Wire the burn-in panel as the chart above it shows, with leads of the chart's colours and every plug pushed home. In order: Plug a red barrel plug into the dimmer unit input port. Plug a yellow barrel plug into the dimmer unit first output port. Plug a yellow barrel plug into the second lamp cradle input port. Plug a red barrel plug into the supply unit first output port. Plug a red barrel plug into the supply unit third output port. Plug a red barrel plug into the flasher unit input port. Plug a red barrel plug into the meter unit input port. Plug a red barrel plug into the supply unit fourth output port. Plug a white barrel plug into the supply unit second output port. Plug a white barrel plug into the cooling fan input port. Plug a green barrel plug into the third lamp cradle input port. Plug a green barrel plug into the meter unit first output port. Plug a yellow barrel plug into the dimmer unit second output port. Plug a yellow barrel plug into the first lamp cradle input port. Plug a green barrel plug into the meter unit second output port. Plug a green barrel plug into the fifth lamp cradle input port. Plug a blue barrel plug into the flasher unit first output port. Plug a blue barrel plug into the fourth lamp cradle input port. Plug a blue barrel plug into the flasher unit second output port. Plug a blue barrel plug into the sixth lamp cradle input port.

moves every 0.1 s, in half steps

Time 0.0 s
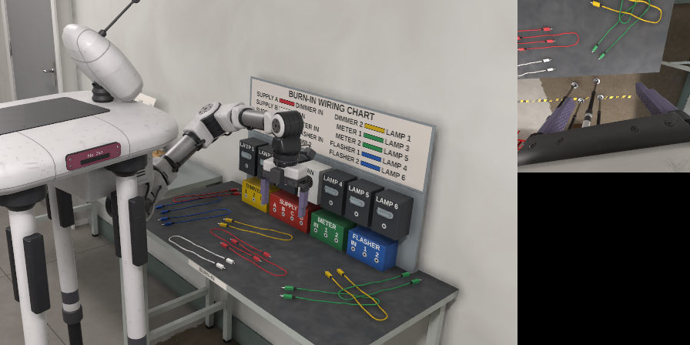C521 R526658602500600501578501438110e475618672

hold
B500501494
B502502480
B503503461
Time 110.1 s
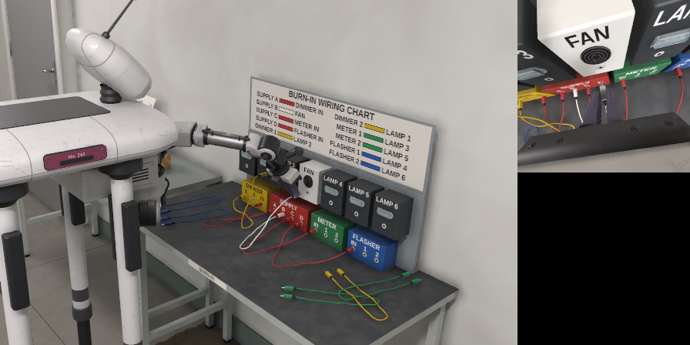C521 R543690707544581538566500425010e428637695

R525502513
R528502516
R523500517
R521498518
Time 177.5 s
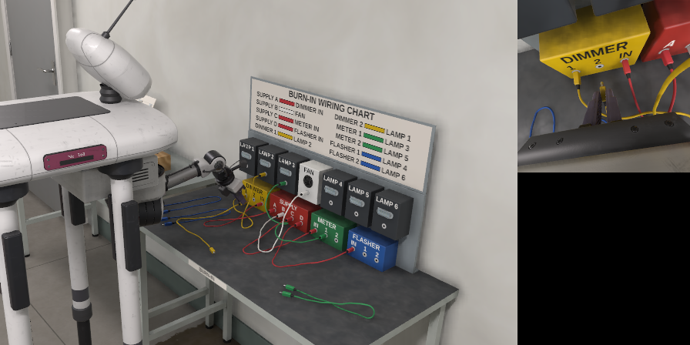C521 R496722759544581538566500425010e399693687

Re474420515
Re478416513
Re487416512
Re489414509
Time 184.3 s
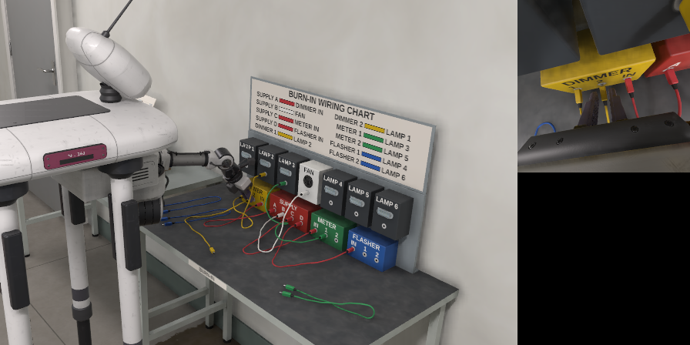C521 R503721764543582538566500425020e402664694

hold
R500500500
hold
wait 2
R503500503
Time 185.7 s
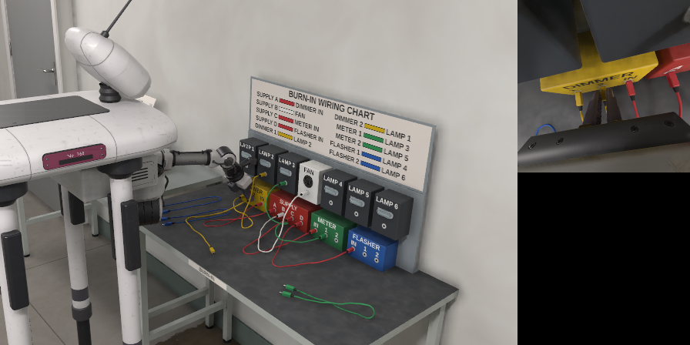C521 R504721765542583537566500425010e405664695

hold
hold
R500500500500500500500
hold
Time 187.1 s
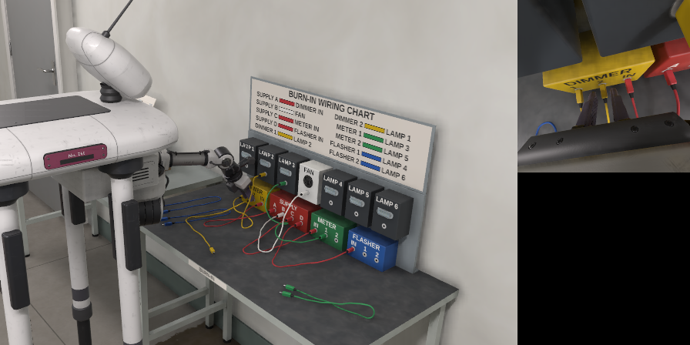C521 R503719763544581538566500425024e401664694

R441450453e426468469
R427450438e416466460
R419450429e409464449
R414452422498502499500e403470439
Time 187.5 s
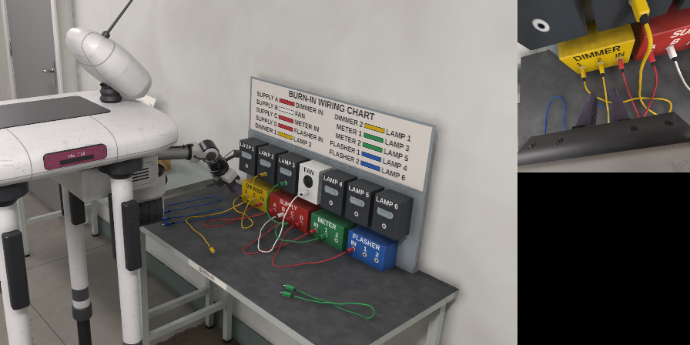C521 R489709752544581539566500425024e385657686

R412456418498504499500e406474431
R439464414498520499500e422486437
R475486411499544502500
R510502411499562502500
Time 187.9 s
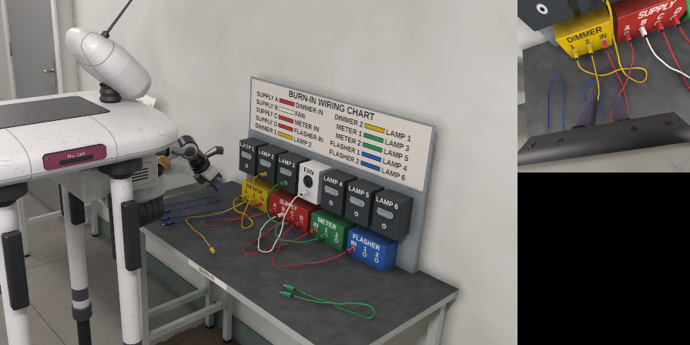C521 R477702735549581533555500417024e369655674

R523514414497568500500
R524520416498570499500e497546500
R520524417498570499500e505548504
R513522417500570500500e505542504
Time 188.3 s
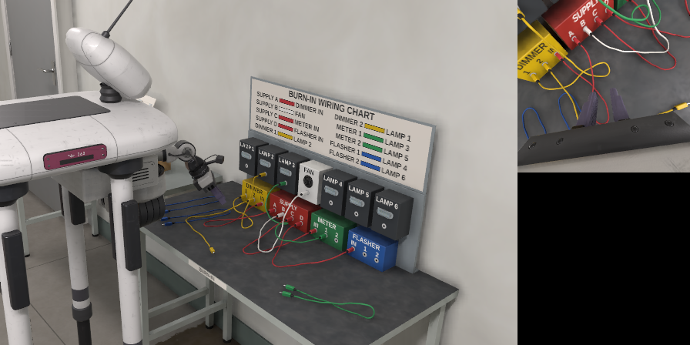C521 R481706718558581507512500401024e368663673

R507520417500570500500e512542508
R502516418500570500500e514536509
R496510418498568499500e515528510
R488508422498568499500e512518510
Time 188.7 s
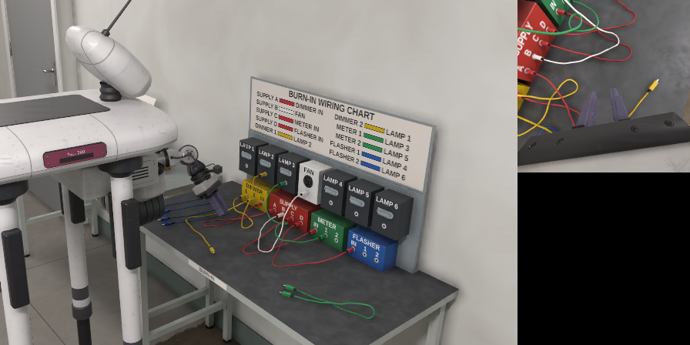C521 R482709701555581480465500407024e370671674

R482502425500568500500
R477504428500570500500
R472510431500570500500
R471524439499564502500e520514514
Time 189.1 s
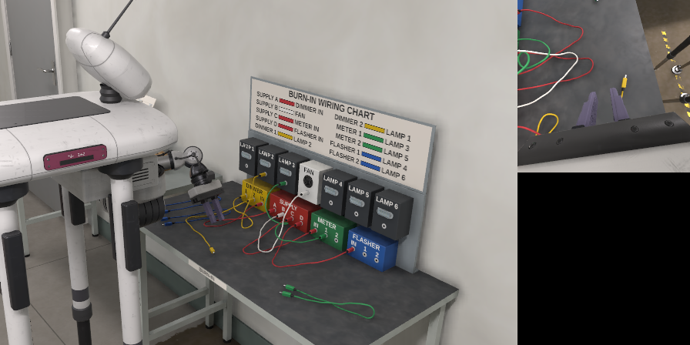C521 R478710687540581457425501433024e373674677

R471538447499558502500e517512511
R478544458500544500500
R486542470500530500500
R494530482500516500500
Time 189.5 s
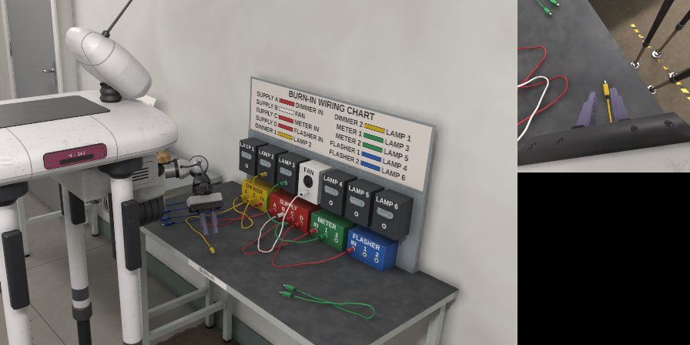C521 R473718678524581447408501460024e375678678

hold
hold
R500500500
hold
R501504498
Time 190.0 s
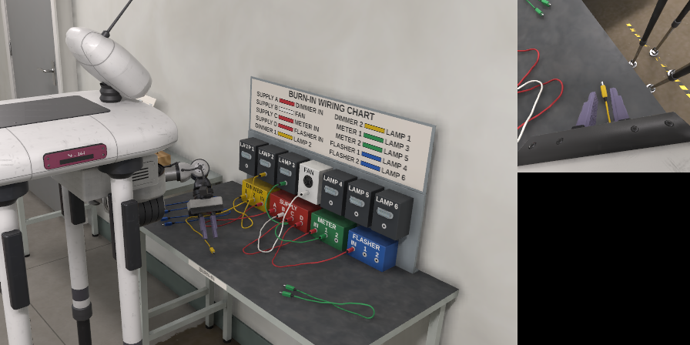C521 R473720677522581446407501463024e376679678

R505518494500500503500
R508530491
R508534491
R504530495e503508500
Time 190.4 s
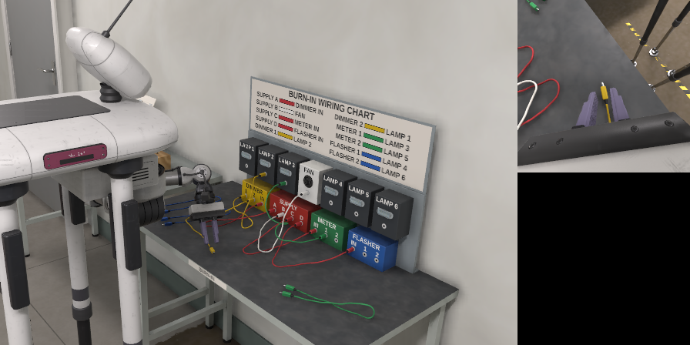C521 R474725675521581446407500463024e377681678

R501522498
R500514500
hold
hold
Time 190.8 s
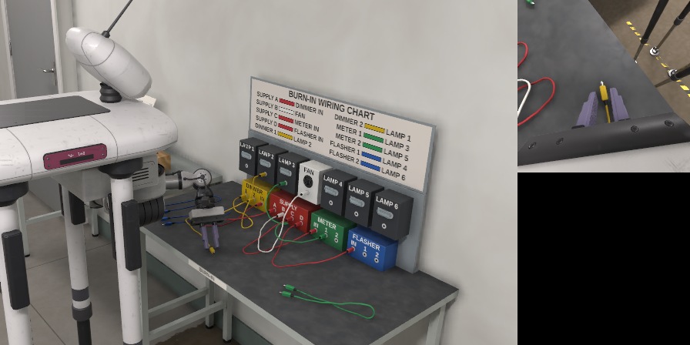C521 R475728675521581446407500463024e377682678

hold
R500500500500500500476
hold
hold
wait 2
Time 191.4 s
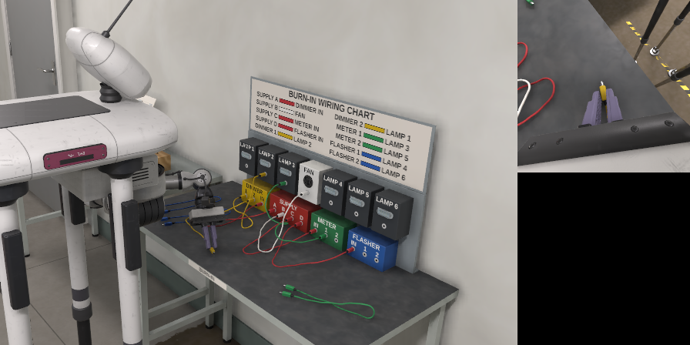C521 R475728675521581446407500463010e377682678

hold
R500494500
R502474501
R505450507500494500500
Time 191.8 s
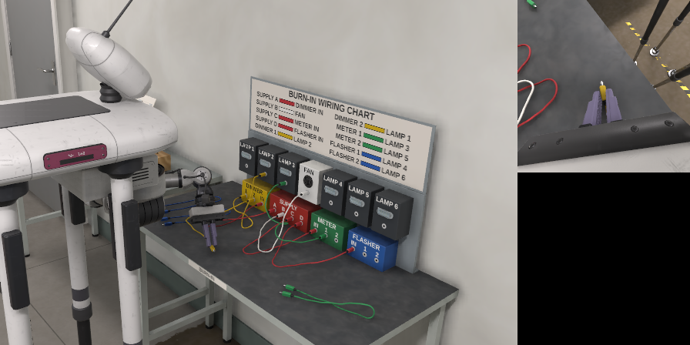C521 R475725675521581446407500463010e377681678

R512426523500480500500e498464506
R519416545500462500500e490456502
R527426570500446500500e486458498
R530444585500434500500e490468497
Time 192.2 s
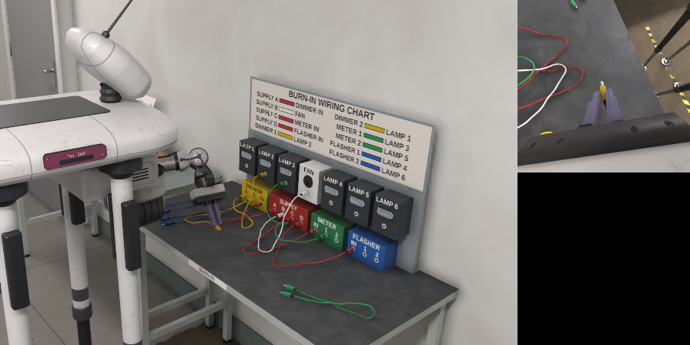C521 R479710686535582454421499438010e376674679

R529466595500428500500e490478494
R524480602500428500500e490478494
R519484608501428498500e490478494
R514478611503428500500e493472496
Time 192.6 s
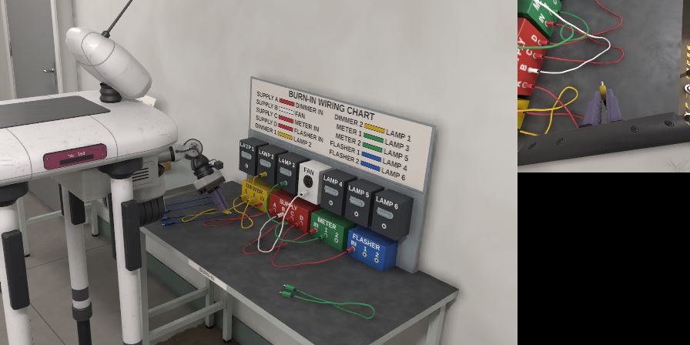C521 R483705706553581476461499408010e374669678

R507470613503426500500e493462496
R500466615502426501500e496456499
R491466616502428501500e502450501
R487466615503428500500e506444502
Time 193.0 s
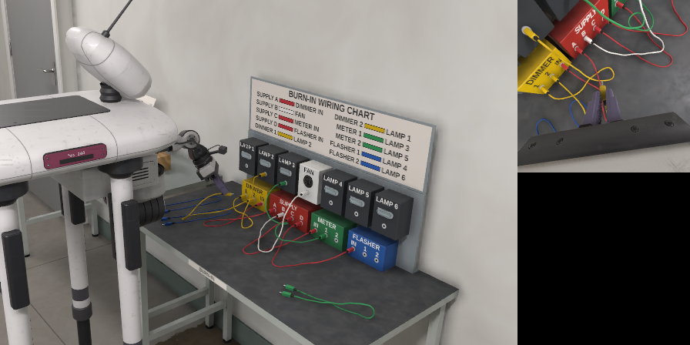C521 R482698729557582505510499400010e373660678

R480466614503428500500e509440502
R474466614503428500500
R479466618502430501500
R491472616502436501500
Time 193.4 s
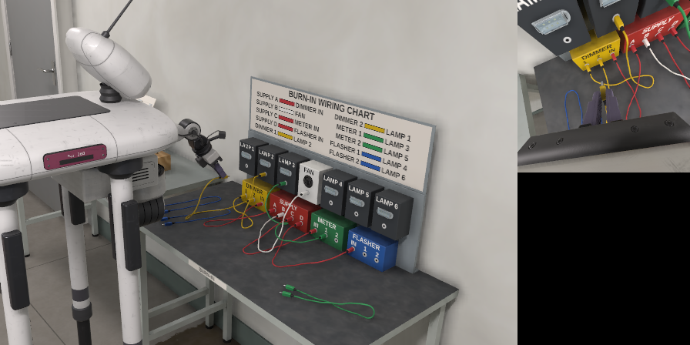C521 R478691752548582532555499417010e377649679

R524484599502458501500e569464540
R548496580502480501500e578482545
R554502556
R542504538
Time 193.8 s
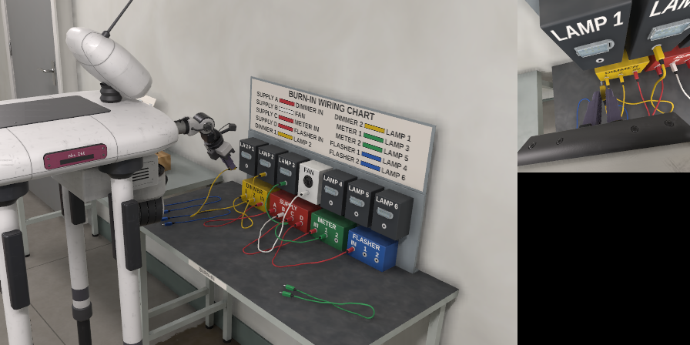C521 R486690767543582538566500425010e390645687

R521504518
hold
hold
hold
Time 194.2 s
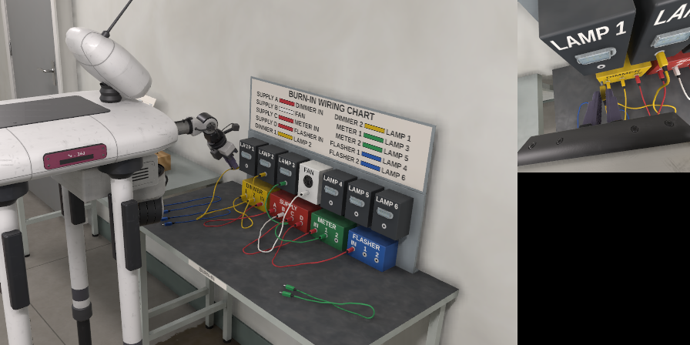C521 R488690769543582538566500425010e393646689

hold
hold
hold
hold
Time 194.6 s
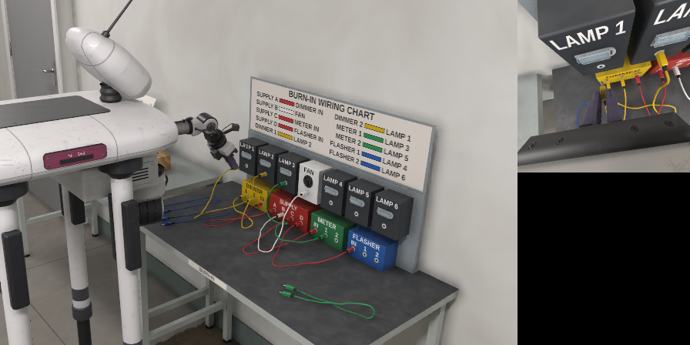C521 R488690769543582538566500425010e393646689

hold
hold
hold
hold
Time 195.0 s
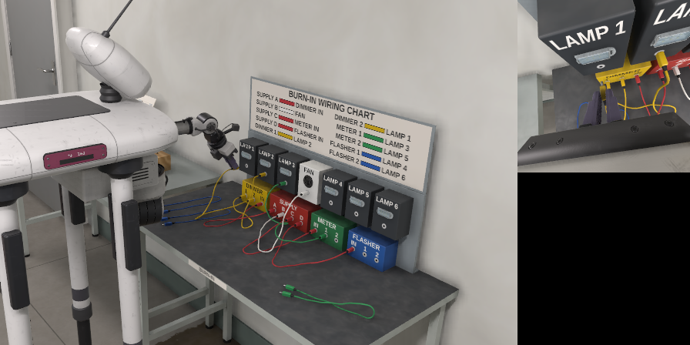C521 R488690769543582538566500425010e393646689

R503500500
R515500507
R527498512501500498500
R528500516
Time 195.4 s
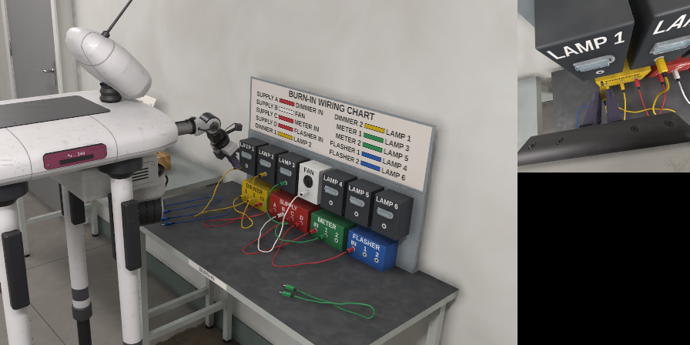C521 R491690770543581539566500425010e396647690

R523500517
R521500518
R521498518e526500509
R523500519e531498510
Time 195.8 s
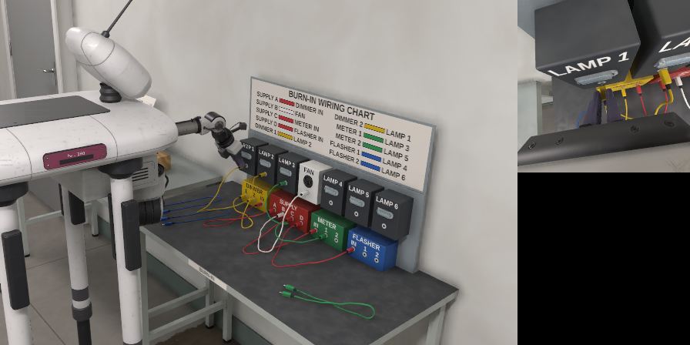C521 R495690773543582538566500425010e401647692

R526500522e529502509
R523500519e523504509
Re512500505
R511498509
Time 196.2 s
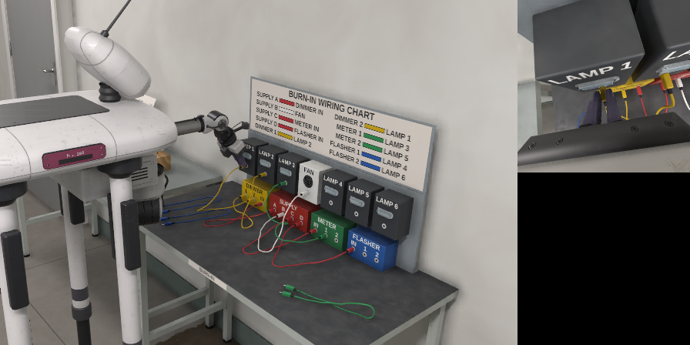C521 R496690775542583537566500425010e405647694

R506498505
hold
R507498504
hold
hold
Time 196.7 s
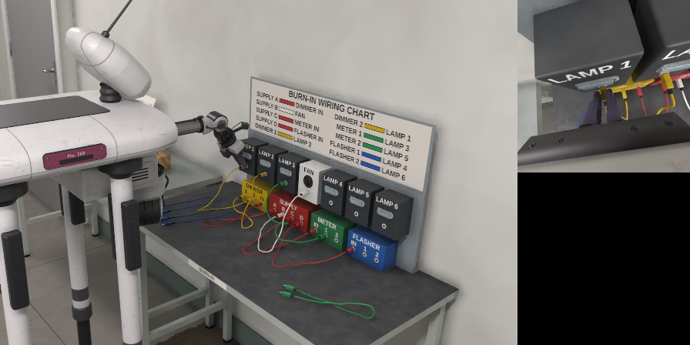C521 R496690774542582538566500425010e404647693

R500502500500500500500
hold
hold
hold
R500500500
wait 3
R500500500500500500527
hold
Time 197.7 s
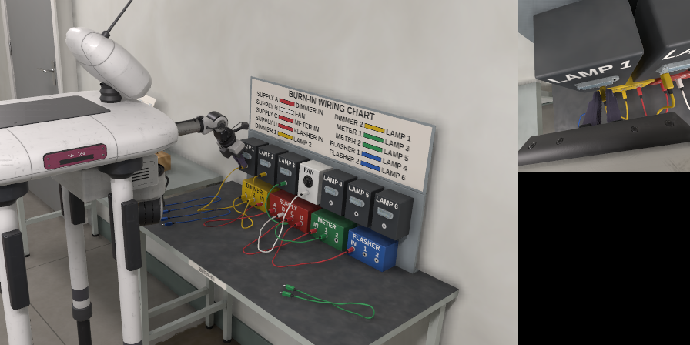C521 R496690774542582538566500425010e404647693

hold
hold
hold
hold
R497496497
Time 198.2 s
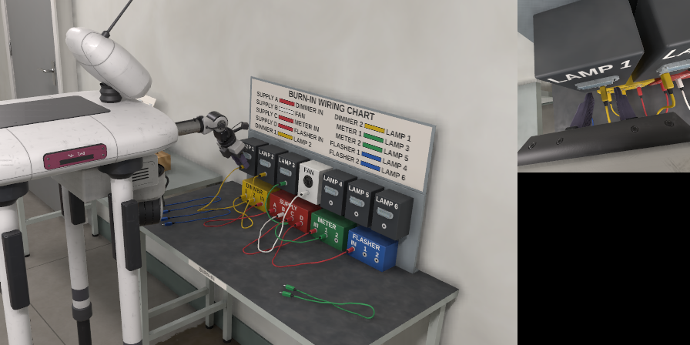C521 R496690774542582538566500425037e404647693

R488486490503500497500
R474476478
R453474460
R437482444e424480462
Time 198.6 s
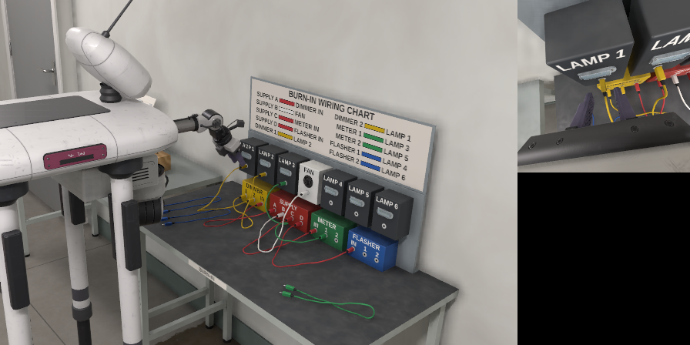C521 R491687770543581539566500425037e396645690

R427496431e411482451
R435508419498496499500e416482447
R468518408497486500500
R507524401499478502500
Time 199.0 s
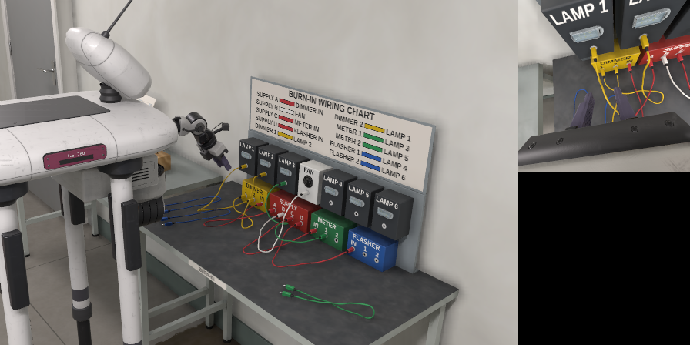C521 R479687755542581541570500428037e380641680

R537524400499474502500
R547524401500472500500
R549524402500470500500e531484516
R549524402500470500500e541500526
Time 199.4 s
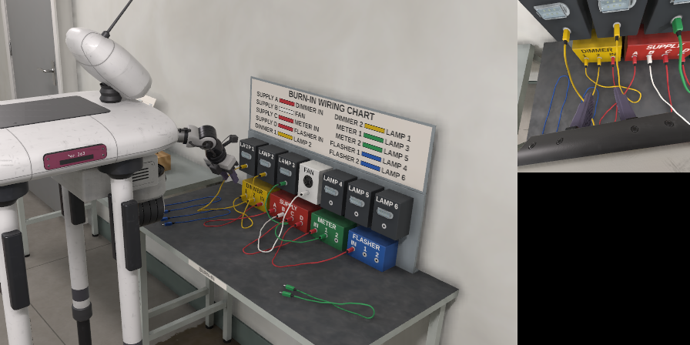C521 R488692735533581548582500443037e383635680

R549522402498472499500e552500531
R549522402500472500500e565486531
R546522402500472500500e578490535
R544522401500470500500e586520544
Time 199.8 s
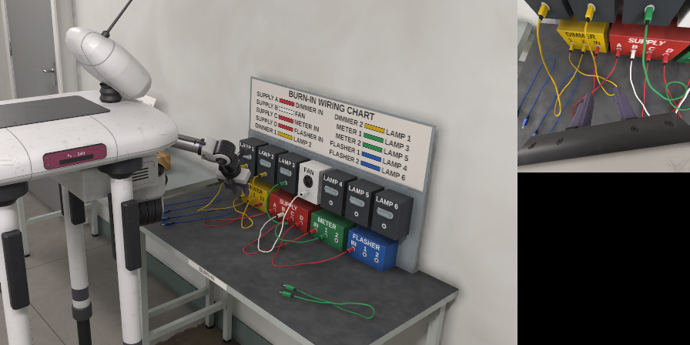C521 R498696715524581554592500460037e395634686

R544522401500470500500e600528545
R545522400500472500500e615514537
R545520400500472500500e627498526
R544520398500472500500e634500519
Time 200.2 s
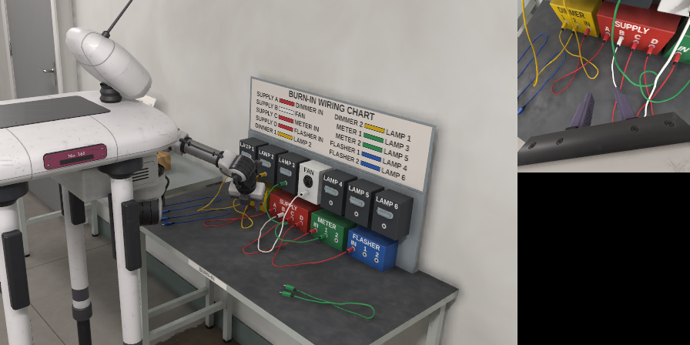C521 R507701695513581557598500479037e417637694

R542522397499472502500e640490505
R542522397499474502500e641492494
R542520397500472500500e639500487
R542520397498472499500e639518478
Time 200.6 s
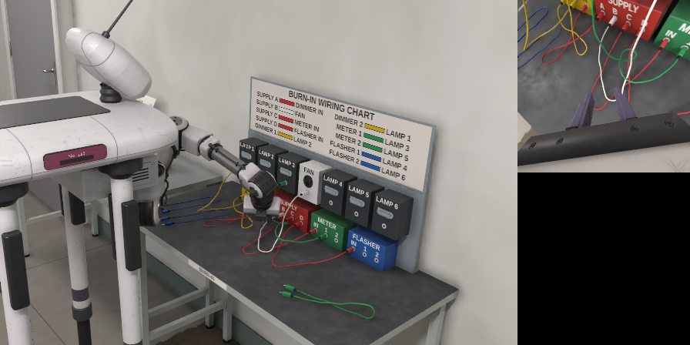C521 R515705674501581558600500498037e446636694

R542522397500474500500e637502461
R542518397500474500500e630490448
R541514396500474500500e623488439
R542510394498474499500e615502435
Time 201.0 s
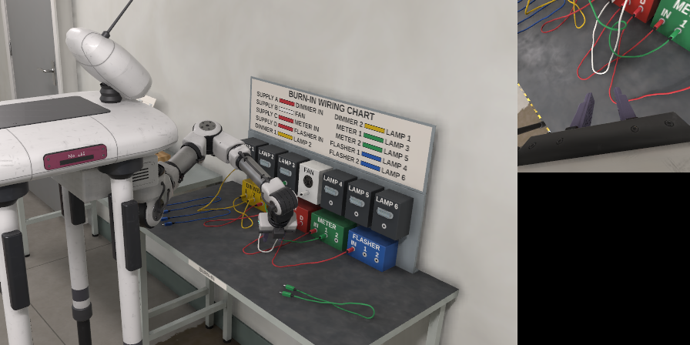C521 R524709654490581558599500516037e472636684

R542506394498474499500e606490424
R542504394500474500500e598488418
R542506394500474500500e590490411
R538518396500476500500e579454388
